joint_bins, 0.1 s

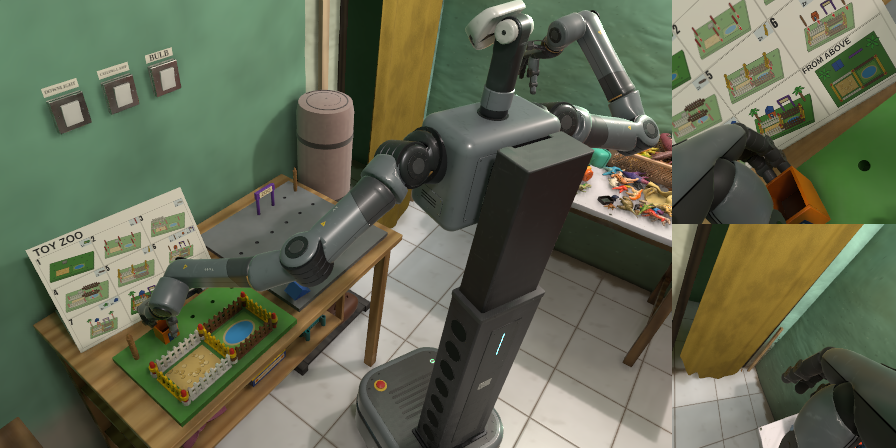R joints -28 68 66 122 -105 98 -156, 359 -451 485, 0 -1 -100, 92 -39 0, 96, tips 17 -13 122, 29 106 123, 6 107 125, -18 107 121. L joints -24 61 14 61 91 -36 -31, 272 770 60, -2 -2 -100, -92 -40 3, 56, tips 17 -11 124, 27 -83 124, 6 -83 124, -13 -41 62. Torso joints 754. Base. Camera -659 782 1107, 67 -38 -64, -47 -88 3

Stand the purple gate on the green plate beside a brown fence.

128 128 128 128 128 128 128 255 128 128 128 128 128 128 128 128 128 128 128 128 123 130 130 133 127 128 132 148 128 128 128 128 128 128 128 128 128 128 128 128 128 128 128 128
